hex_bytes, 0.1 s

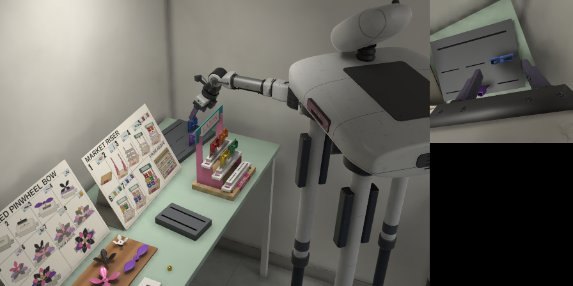R -75 1214 2134, -40 88 26, 56 1 83, 77. Base. Camera 2113, 0 54 84, 100 0 0

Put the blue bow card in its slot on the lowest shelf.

8078048248008008004D2800800800
